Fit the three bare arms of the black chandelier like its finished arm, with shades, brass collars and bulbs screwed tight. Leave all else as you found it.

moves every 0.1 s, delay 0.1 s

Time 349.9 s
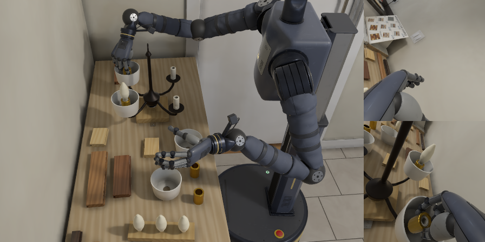C544 R441724561500600500464500407010t502528625i530562626m507545569r490541563l479541557e518700606 L488691426404487527527501596096t515512623i521394624m504394625r487393622l472396602e610738438

Rt515516495i491486494
Rt515518494i492485494
Rt514519494
Ri497482495
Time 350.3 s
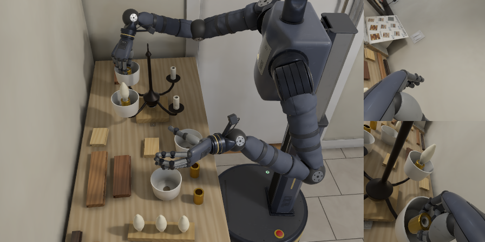C544 R441725561500600500464500407017t512525625i519567626m507545569r490541563l479541557e518700606 L488691426404487527527501596096t515512623i521394624m504394625r487393622l472396602e610738438

Rt504500499i497501500
Rt502497499i498504500
Rt501496500i499505500
Rt496497500i503503500
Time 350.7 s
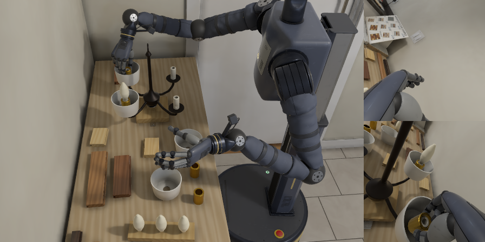C544 R441725561500600500464500407021t517522624i515571626m507545569r490541563l479541557e518700606 L488691426404487527527501596096t515512623i521394624m504394625r487393622l472396602e610738438

Rt488500500i511500500
Rt481506500i517494500
R500500500t482509500i516491500
Rt491511500i508490500
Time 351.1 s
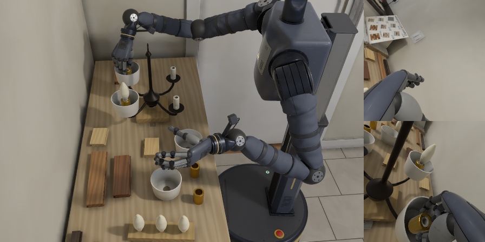C544 R441725561500600500464500407019t502523625i529570626m507545569r490541563l479541557e518700606 L488691426404487527527501596096t515512623i521394624m504394625r487393622l472396602e610738438

Rt503514500i498488498
Rt512517499i491484496
Rt515518498i491484494
Rt516512499i492487495
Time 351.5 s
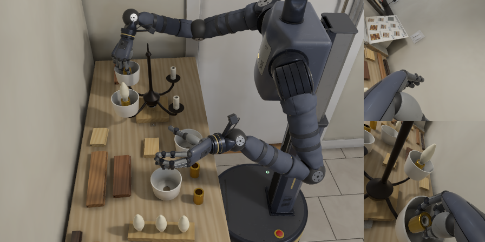C544 R441725561500600500464500407006t498532625i532561626m507545569r490541563l479541557e518700606 L488691426404487527527501596096t515512623i521394624m504394625r487393622l472396602e610738438

Rt516511499i492487495
Rt516512498i491488495
Rt516514496i491487494
Rt516516495i491486494
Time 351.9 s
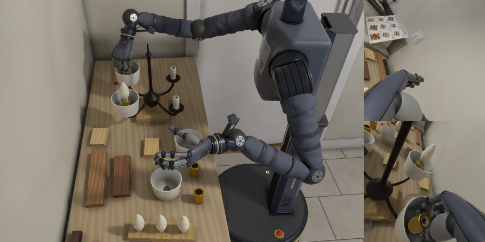C544 R441725561500600500464500407011t503528625i528563626m507545569r490541563l479541557e518700606 L488691426404487527527501596096t515512623i521394624m504394625r487393622l472396602e610738438

Rt516517494i492485494
Rt514519494i493484494
Rt512520494
Ri498482495
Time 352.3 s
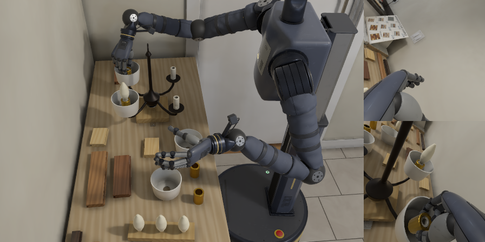C544 R441725561500600500464500407017t514524625i517568626m507545569r490541563l479541557e518701606 L488691426404487527527501596096t515512623i521394624m504394625r487393622l472396602e610738438

Rt502499499i498503500
Rt501496499i499505500
Rt498496500i501505500
Rt491498500i508502500
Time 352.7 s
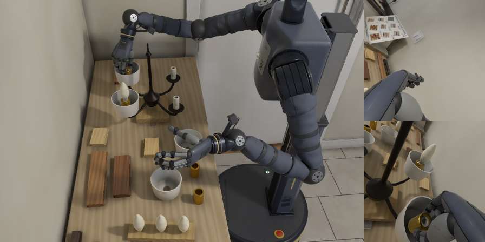C544 R441725561500600500464500407021t517522624i514572626m507545569r490541563l479541557e518701606 L488691426404487527527501596096t515512623i521394624m504394625r487393622l472396602e610738438

Rt483503500i515497500
Rt481508500i518492500
Rt487510500i512491500
Rt499513500i502489499
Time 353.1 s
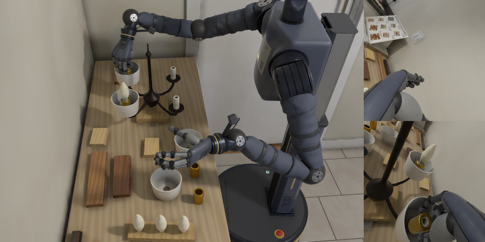C544 R441725561500600500464500407017t498525625i532568626m507545569r490541563l479541557e518700606 L488691426404487527527501596096t515512623i521394624m504394625r487393622l472396602e610738438

Rt510516499i494485497
R500500500t514518498i490483494
Rt516512500i492487496
Rt515511499i491487495
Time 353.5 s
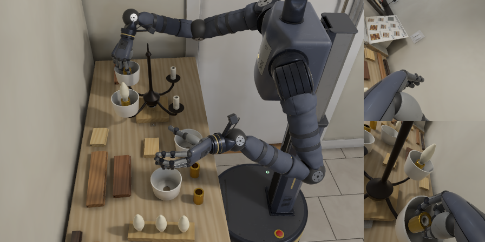C544 R441725561500600500464500407005t499532625i532561625m507545569r490541563l479541557e518700606 L488691426404487527527501596096t515512623i521394624m504394625r487393622l472396602e610738438

Rt516511498
Rt516513496i491487494
Rt516515495i491487494
R501500500t515517495i491486494
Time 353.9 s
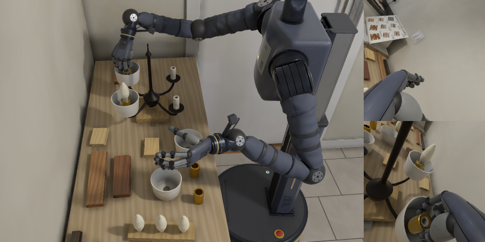C544 R441725561500600500464500407013t504527625i527564626m507545569r490541563l479541557e518700606 L488691426404487527527501596096t515512623i521394624m504394625r487393622l472396602e610738438

Rt514519494i493484494
Rt513520494i495483495
hold
Rt504500499i497502500
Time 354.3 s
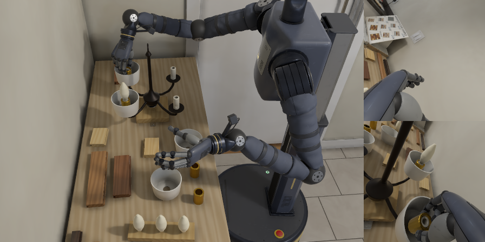C544 R441725561500600500464500407017t515525625i516568626m507545569r490541563l479541557e518701606 L488691426404487527527501596096t515512623i521394624m504394625r487393622l472396602e610738438

Rt501496500i498504500
Ri499505500
Rt494497500i505503500
Rt486501500i513499500
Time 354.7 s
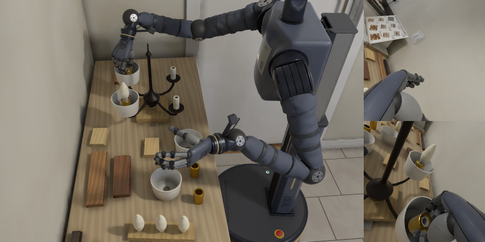C544 R441725561500600500464500407022t517521625i514573626m507545569r490541563l479541557e518701606 L488691426404487527527501596096t515512623i521394624m504394625r487393622l472396602e610738438

Rt481506500i518493500
Rt483509499i515491500
Rt494511499i506490499
Rt505515499i496487497
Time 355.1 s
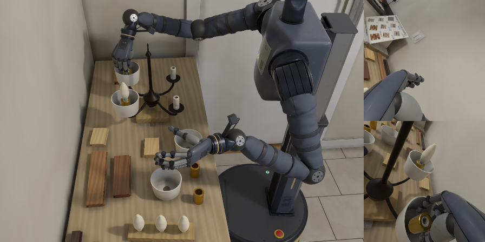C544 R441725561500600500464500407014t496527625i534566626m507545569r490541563l479541557e518701606 L488691426404487527527501596096t515512623i521394624m504394625r487393622l472396602e610738438

Rt513517499i491483495
Rt516512500i492487496
Rt516511499
Rt516512498i492488495
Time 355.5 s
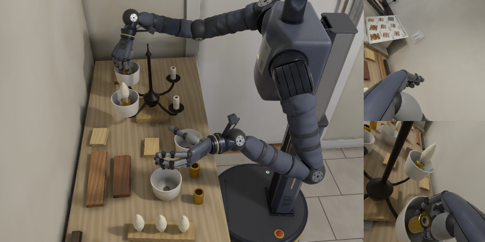C544 R441725561500600500464500407007t499531625i532561625m507545569r490541563l479541557e518700606 L488691426404487527527501596096t515512623i521394624m504394625r487393622l472396602e610738438

Rt516513497i491487494
Rt516514496i491487494
Rt516516495i491486494
Rt515518494i492485494
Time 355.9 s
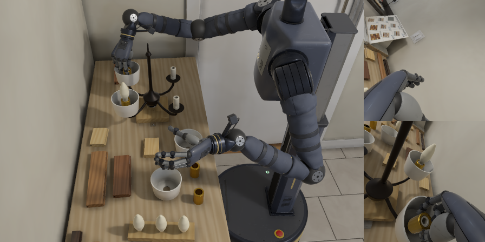C544 R441725561500600500464500407013t505527625i526565625m507545569r490541563l479541557e518700606 L488691426404487527527501596096t515512623i521394624m504394625r487393622l472396602e610738438

Rt514519494i493484494
Rt512520494i496483495
Rt505500499i496501500
Rt502498499i498503500
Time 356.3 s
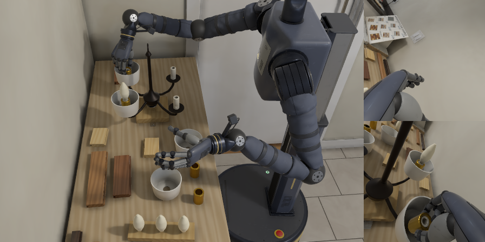C544 R441725561500600500464500407017t516525625i516568625m507545569r490541563l479541557e518701606 L488691426404487527527501596096t515512623i521394624m504394625r487393622l472396602e610738438

Rt501496500i498505500
Rt497497500i502503500
Rt490499500i510501500
Rt482504500i516495500
